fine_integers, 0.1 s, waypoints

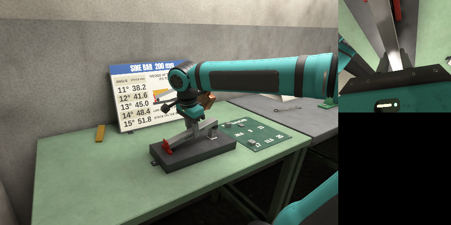R 387 -24 85, -6 -22 -97, 96 -27 0, 30. Camera -5 513 447, 64 -66 -39, -71 -70 2
38734,-2420,8488,23818,18061,-2764,2978

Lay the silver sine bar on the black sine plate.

38771,-2368,8696,23815,18040,-2696,15
